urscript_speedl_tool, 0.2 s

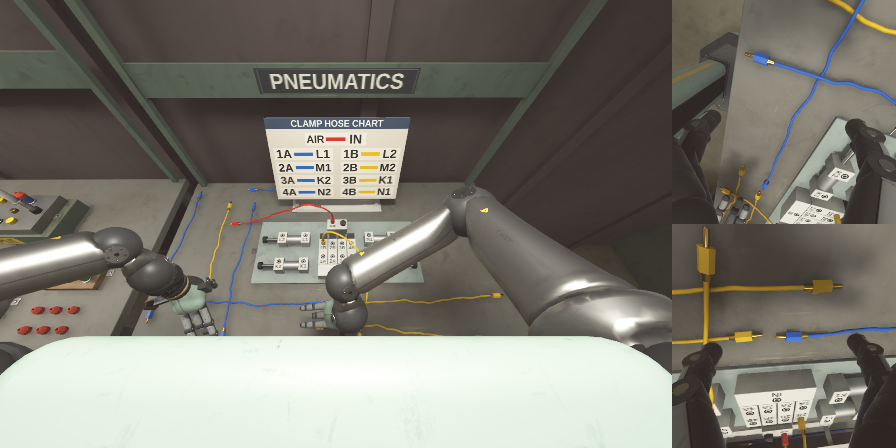R 4 728 140, -11 98 18, -99 -9 -11, 118, tips 0 -69 145, 23 102 129, 0 67 147, -23 102 129. L -354 668 146, 8 99 -7, -26 8 96, 117, tips 0 69 145, 23 -103 129, 0 -67 147, -23 -100 131. Base. Head 0 57. Camera 818, 0 84 54, 100 0 0

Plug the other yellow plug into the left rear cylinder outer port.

speedl(in_tool([0.135, -0.174, 0.026, 0.15, 0.45, 1.02]), a=5) # right
rq_move(52) # right
set_thumb([0.000, 0.024, 0.001]) # right
set_index([0.000, 0.000, 0.000]) # right
set_middle([0.000, -0.034, 0.001]) # right
set_ring([0.000, 0.000, 0.000]) # right
speedl(in_tool([-0.111, -0.031, -0.027, 0.34, -0.26, -1.06]), a=5) # left
rq_move(52) # left
set_thumb([0.000, -0.027, 0.004]) # left
set_index([0.000, 0.000, 0.000]) # left
set_middle([0.000, 0.034, 0.003]) # left
set_ring([0.000, 0.000, 0.000]) # left
set_base([0.000, 0.000, 0.00])
set_head([0.00, 0.00])
